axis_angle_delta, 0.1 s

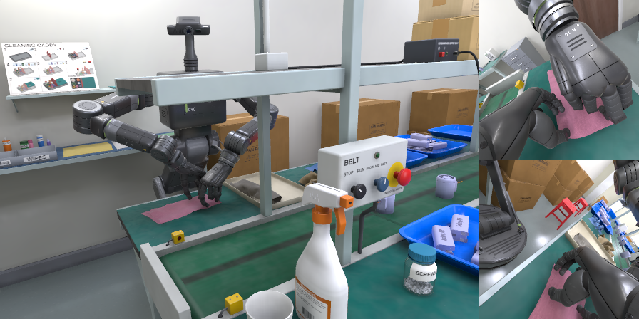R 408 -191 16, 10 3 -99, -23 97 0, 33, tips 15 22 125, 24 72 126, 6 69 125, -10 40 66, -22 39 60. L 500 -171 16, -10 -3 -99, -23 97 0, 33, tips 15 -21 124, 24 -68 125, 6 -70 125, -10 -41 66, -22 -39 59. Base. Camera 1482 -620 461, -83 49 -27, 51 86 -5

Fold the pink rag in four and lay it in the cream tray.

right position: 0.0 -0.5 -0.3; rotation: -0.88 0.43 0.23 0.1; gripper: 2.3; thumb: 0.0 0.5 -0.1; index: 0.0 -0.7 -0.1; middle: 0.0 -0.5 0.0; little: 0.0 0.0 0.0
left position: 0.1 -0.3 -0.2; rotation: 0.71 0.70 -0.02 0.1; gripper: 2.5; thumb: 0.0 -0.5 0.0; index: 0.0 0.5 0.0; middle: 0.0 0.4 0.0; ring: 0.0 0.0 0.0; little: 0.0 0.0 0.0
base: 0.0 0.0 0.0
